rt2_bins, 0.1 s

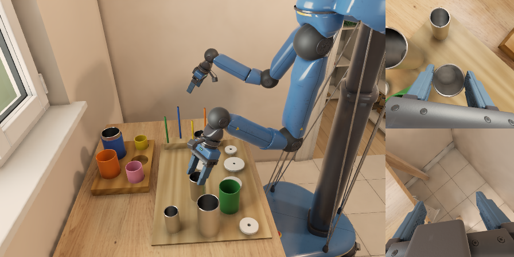R 659 -215 885, 49 0 -87, -12 -99 -6, 94. L 383 481 898, 26 37 -89, 81 -58 0, 56. Base. Camera 95 1162 1587, 33 -77 -55, -93 -36 -5

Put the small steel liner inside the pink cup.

0 128 128 128 128 128 128 0 146 126 135 128 128 122 129 128 128 128
